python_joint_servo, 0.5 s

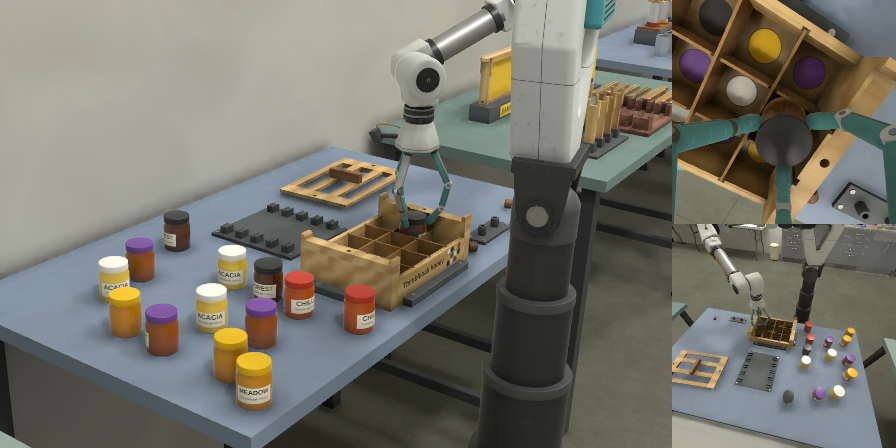R joints 70 81 -104 116 -109 62 -37, 316 -360 82, -1 -1 -100, -22 -98 1, 47, tips 0 -30 199, 26 15 199, -27 15 199. Torso joints 481. Base. Camera -217 1395 800, 34 -86 -37, -92 -38 3
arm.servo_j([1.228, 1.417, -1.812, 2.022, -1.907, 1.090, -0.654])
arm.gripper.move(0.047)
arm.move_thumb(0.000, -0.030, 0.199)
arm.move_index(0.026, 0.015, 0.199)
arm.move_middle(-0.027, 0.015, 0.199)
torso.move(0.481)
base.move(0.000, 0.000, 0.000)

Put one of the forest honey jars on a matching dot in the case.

arm.servo_j([1.243, 1.404, -1.853, 2.008, -1.920, 1.063, -0.644])
arm.gripper.move(0.034)
arm.move_thumb(0.000, -0.031, 0.199)
arm.move_index(0.027, 0.015, 0.199)
arm.move_middle(-0.028, 0.015, 0.199)
